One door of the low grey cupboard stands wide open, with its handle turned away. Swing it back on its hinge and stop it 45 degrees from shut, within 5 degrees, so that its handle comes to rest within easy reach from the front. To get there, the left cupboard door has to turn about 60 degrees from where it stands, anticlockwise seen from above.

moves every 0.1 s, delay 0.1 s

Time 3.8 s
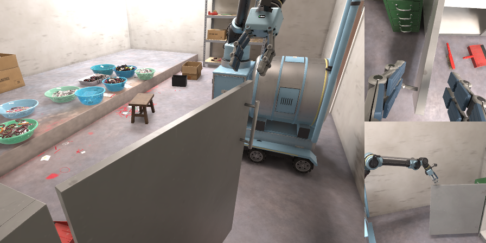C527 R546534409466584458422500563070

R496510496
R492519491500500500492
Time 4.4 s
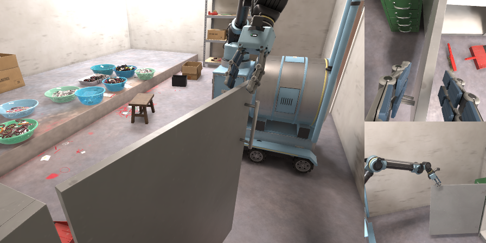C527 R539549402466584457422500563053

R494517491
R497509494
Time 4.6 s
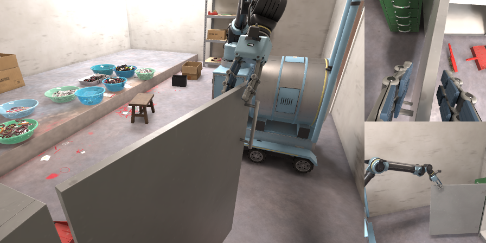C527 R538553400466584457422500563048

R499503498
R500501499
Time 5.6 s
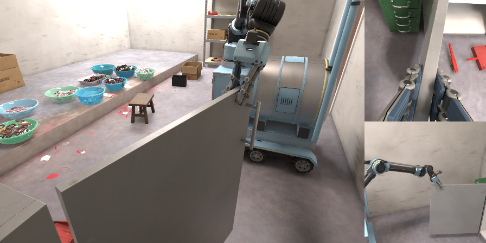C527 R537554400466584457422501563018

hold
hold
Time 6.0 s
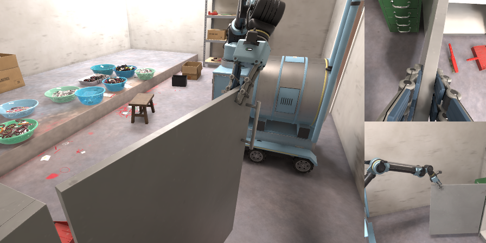C527 R537554400466584457422501563018

hold
R502498499
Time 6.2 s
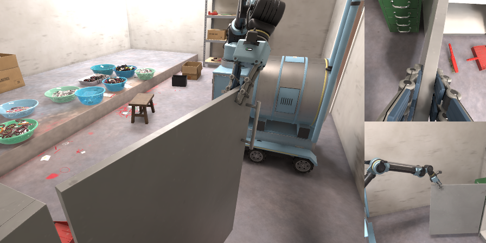C527 R537554400466584457422501563018

hold
hold
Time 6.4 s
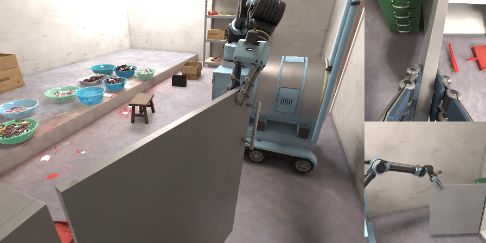C527 R537554399466584457423501563018

hold
R497498503501498501500
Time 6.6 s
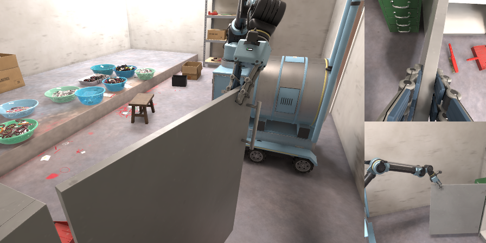C527 R538554399466584457423501563018

R493498506501497501500
R485498512500494501500
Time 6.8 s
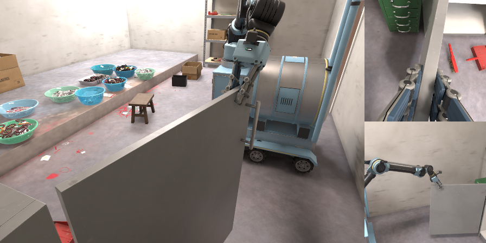C527 R536554401466584457422500562018

R477498516500492500500
R465498522501490501500
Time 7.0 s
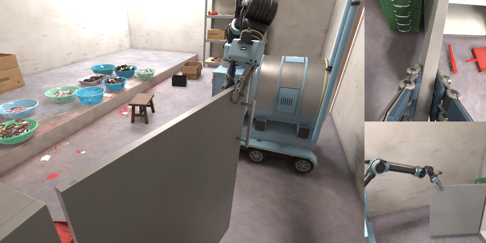C527 R531554404469584455419501558018

R457498525501488501500
R452498525500486501500
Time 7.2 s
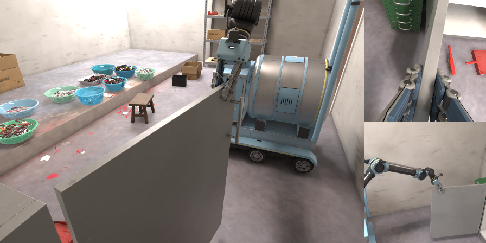C527 R525554408472584454416501554018

R451498523500486501500
R450498520500487502500
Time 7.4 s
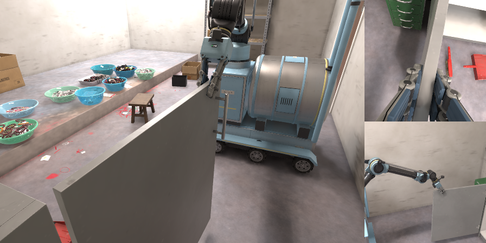C527 R515554414477584452411501545018

R449498518499487502505
R448499515499487503500
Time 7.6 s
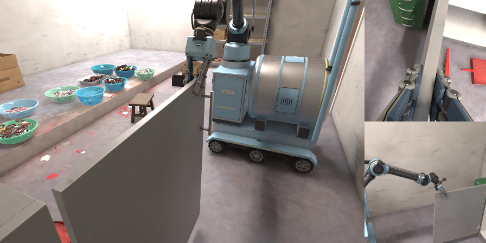C527 R505554418481585450407501537018

R447499513500487504510
R446499511501487506500
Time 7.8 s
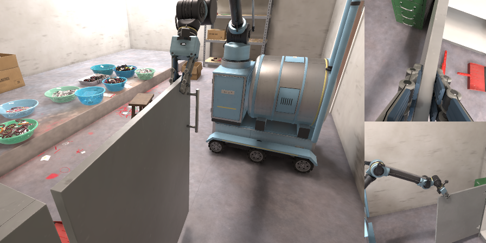C527 R493554421485584448404500528021

R446499510501487508500
R447499507501487510500
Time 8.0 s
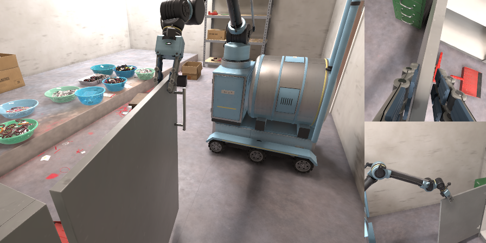C527 R479554424486584447401494516028

R446500505501487511500
R446500502500488512500
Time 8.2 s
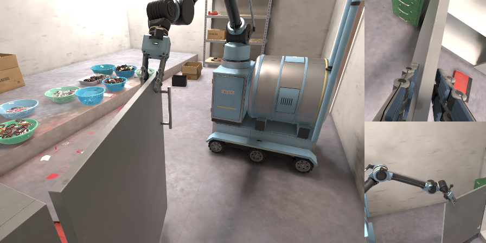C527 R470554425485583447401488509028

R446500500500488513507
R447499497499488513500
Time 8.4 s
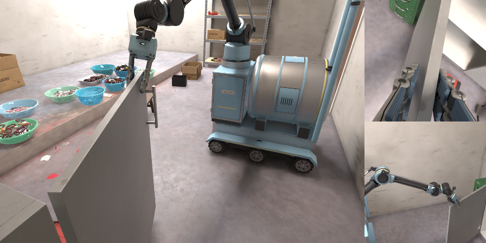C527 R459554426483582445402480500029

R447499495499488512507
R447499492498488511500
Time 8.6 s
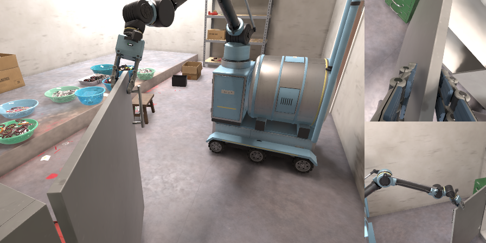C527 R447554425481580444405471491038

R448500490498488510500
R452500488498489508500
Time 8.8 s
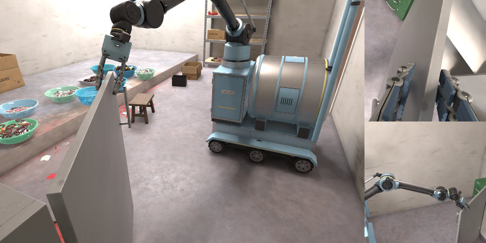C527 R433554423480578441410462480040

R457499488498490506500
R466499488498491504500
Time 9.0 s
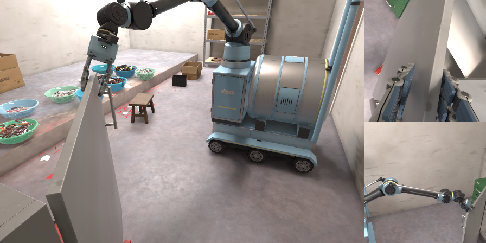C527 R423554420482577439413458473040

R474499490498493502503
R484500492498496501500
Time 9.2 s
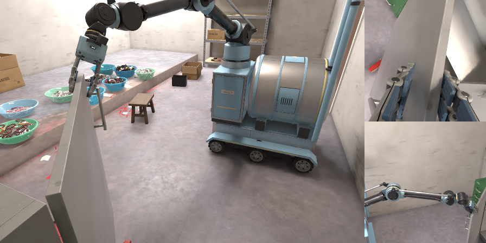C527 R417554418485576437415457469043

R490500495499498501500
R497499497
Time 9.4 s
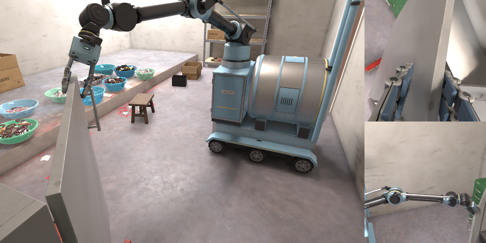C527 R414554417485576436416456468044

hold
hold
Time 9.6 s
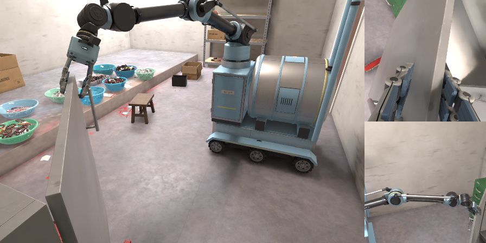C527 R414554417485576436416456467043

R501500500500500500528
hold
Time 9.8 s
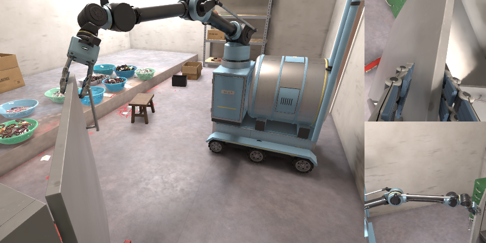C527 R414554417485575436416456468044

hold
hold
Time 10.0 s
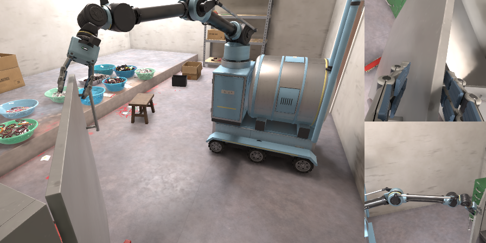C527 R414554417485575436416456468071

R501499499
hold
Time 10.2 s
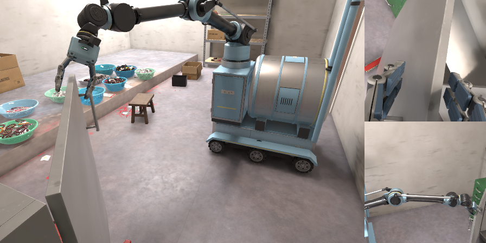C527 R414554417485575436416456468071

R502496502500500500504
R503491507
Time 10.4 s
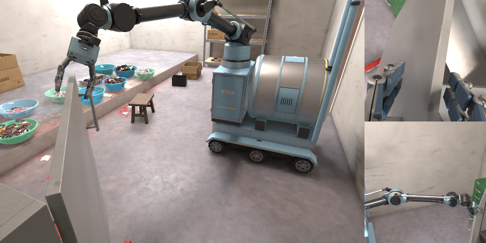C527 R414553417485575436416456468072

R504482514500500500518
R506471523
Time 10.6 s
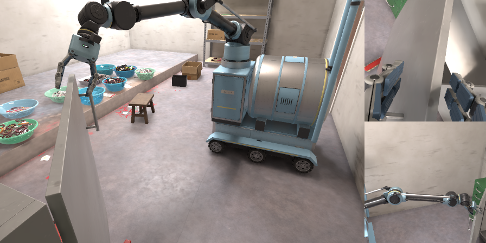C527 R414552419485575436416456468078

R509464530500500500520
R511464534
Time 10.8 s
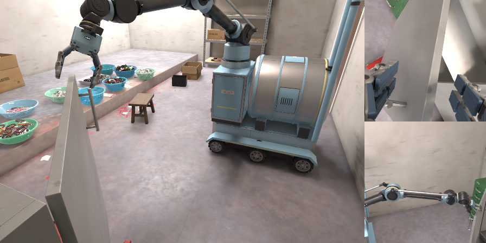C527 R416543426485575436416456468099

R513467535500500500512
R515470536
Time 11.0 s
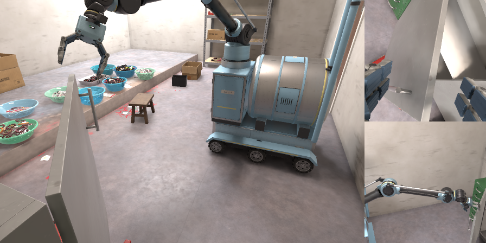C527 R418538432485575436416456468107

R519474537
R522479538
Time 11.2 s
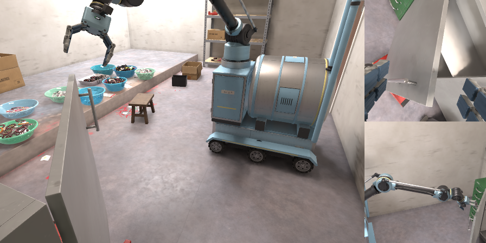C527 R423530442485575435416456468111

R524484536
R523489533
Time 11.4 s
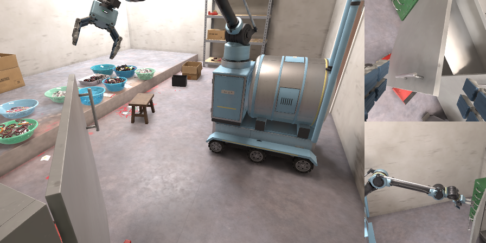C527 R428527450485575435416455468111

R519494526
R512497517
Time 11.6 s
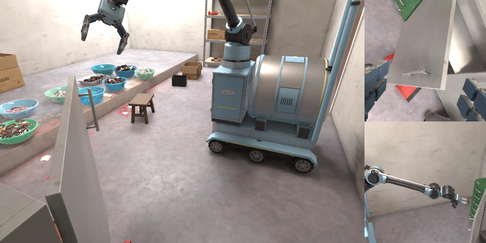C527 R432526456485575435416455468111

R507499508
R503499503
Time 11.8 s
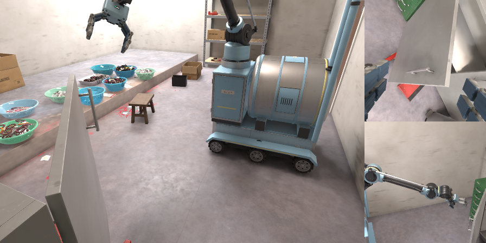C527 R433526458485575435416456468111

hold
hold
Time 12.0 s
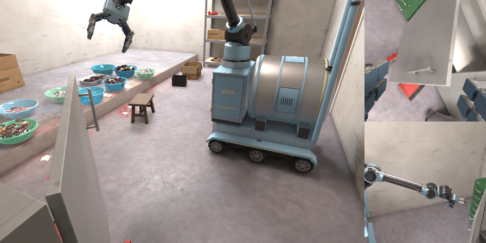C527 R434525458485575436416456468111

hold
hold
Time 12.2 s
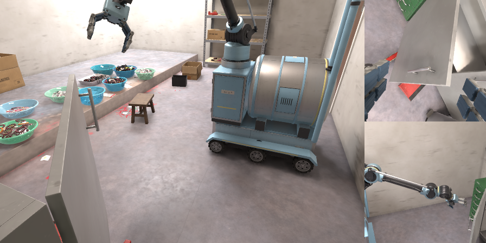C527 R434526458485575436416456468111

hold
hold
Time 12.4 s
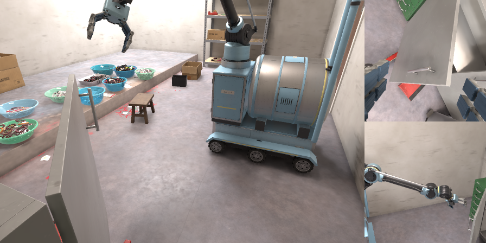C527 R434526458485575436416456468111

hold
hold
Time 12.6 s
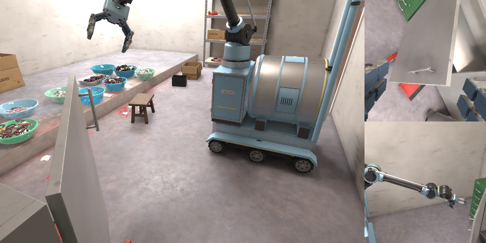C527 R434526458485575436416456468111

hold
hold
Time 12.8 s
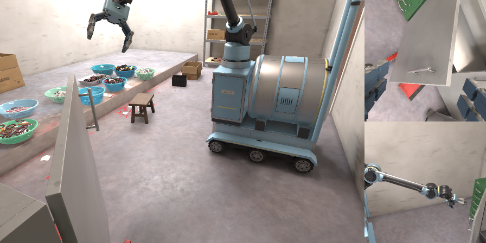C527 R434526458485575436416456468111

hold
hold
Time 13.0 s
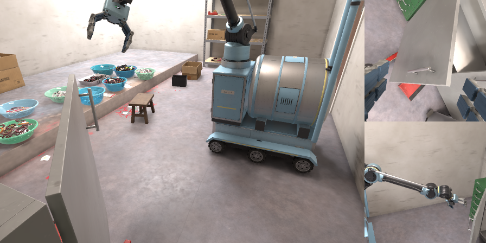C527 R434526458485575436416456468111

hold
hold
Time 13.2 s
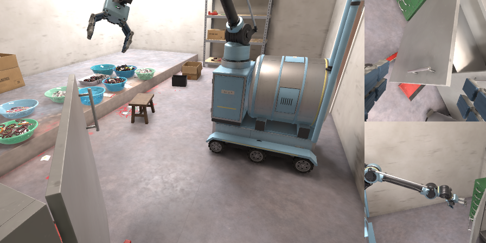C527 R434526458485575436416456468111

hold
hold
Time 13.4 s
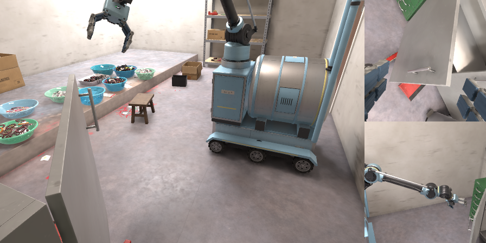C527 R434526458485575436416456468111

done
